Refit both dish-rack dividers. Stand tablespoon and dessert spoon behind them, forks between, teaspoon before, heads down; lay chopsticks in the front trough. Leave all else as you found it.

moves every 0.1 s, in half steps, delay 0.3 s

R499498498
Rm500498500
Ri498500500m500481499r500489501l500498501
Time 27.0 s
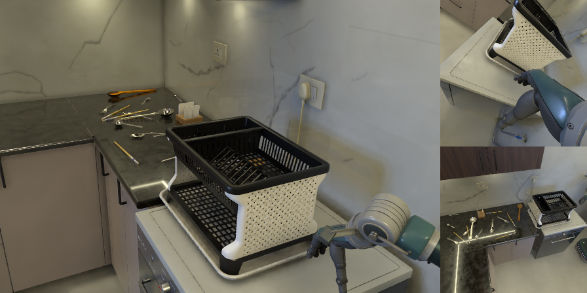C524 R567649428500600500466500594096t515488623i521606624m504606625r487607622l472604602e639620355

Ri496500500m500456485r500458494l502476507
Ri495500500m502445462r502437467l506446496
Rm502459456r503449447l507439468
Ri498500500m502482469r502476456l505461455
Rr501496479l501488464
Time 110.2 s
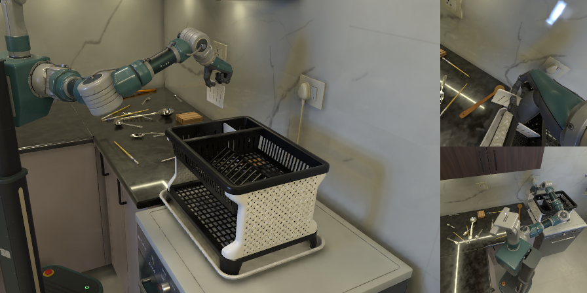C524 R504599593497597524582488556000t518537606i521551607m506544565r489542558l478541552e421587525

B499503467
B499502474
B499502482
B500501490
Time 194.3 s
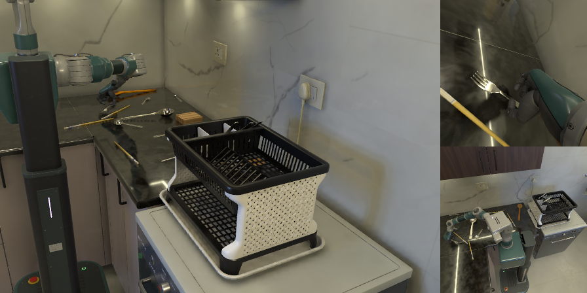C524 R358687788501600508401500517011t518528606i518565608m506543574r490540566l479540559e411611712

hold
R501500496
R505502497
R506504500
R506506500
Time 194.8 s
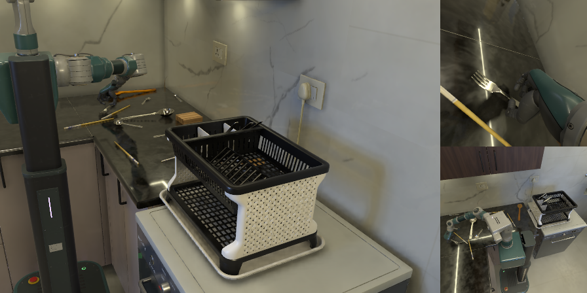C524 R359687788501600508401500517011t518528606i518565608m506543574r490540566l479540559e412611712

R503508497
R501508496e493502502
R499508498502500499500
R499508498
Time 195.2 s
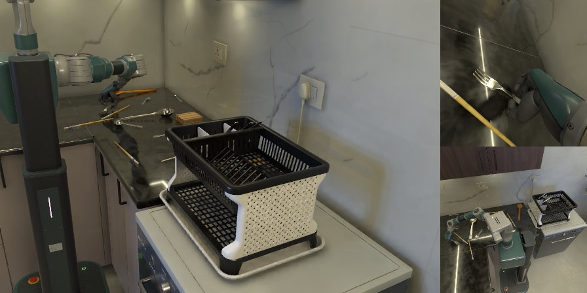C524 R360688788501600508401500517011t518528606i518565608m506543574r490540566l479540559e412612712

R499508496
R499508498
R499508498
R499510498
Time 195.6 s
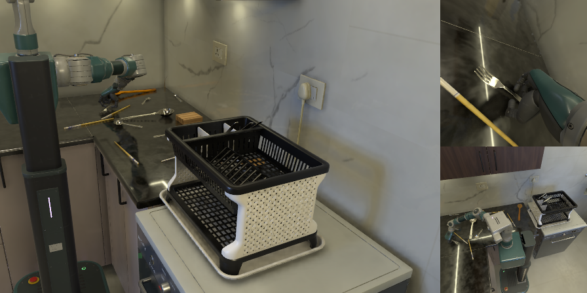C524 R360691788502600509401500517011t518528606i518565608m506543574r490540566l479540559e411612712

R499498496
hold
hold
hold
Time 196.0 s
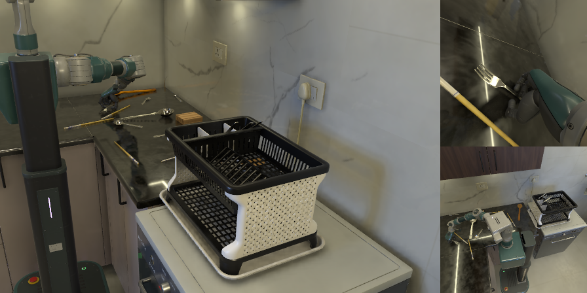C524 R360692789502600509401500517011t518528606i518565607m506543574r490540566l479540559e410613712

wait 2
R501492496500502500500t500501500i500499500
R501486496500502502500t500505500i500495500
hold
Rt500504500i501495500
Rt500502500i501495500
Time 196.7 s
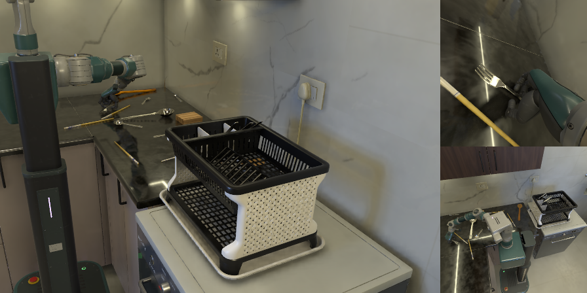C524 R360691788502600509402500518011t518528606i518565608m506543574r490540566l479540559e411613712

Ri501495500
R499498498t500502500i500495500
Rt500503500i500495500
Rt500500499i500499500
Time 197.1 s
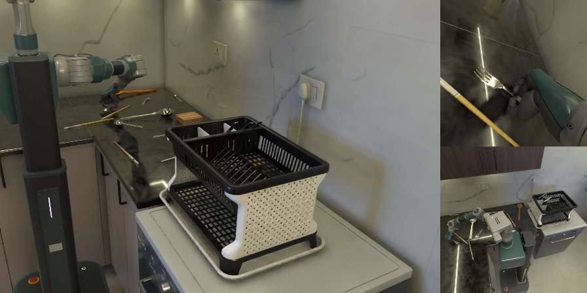C524 R360690788501600509402499518003t518533607i518559608m506543574r490540566l479540559e412612712

Rt500501498i500498498m500500499r500500499
Rt501502498i501496497m500500497r500500497l500500497
Ri501497498
Rt500503499i500496498m500500497r500500497
Rt500504499i501496499m500500497r500500497l501501498
